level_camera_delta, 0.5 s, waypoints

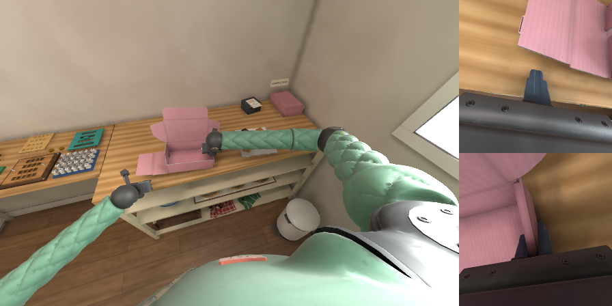R -112 689 595, -22 88 41, 96 13 23, 9. L -428 693 394, -17 71 69, 97 0 24, 0. Base. Head -15 49. Camera 713, 0 76 65, 100 0 0

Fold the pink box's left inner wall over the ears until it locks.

R498502500501500495495 L495500525500500500501 B500500500 E501500
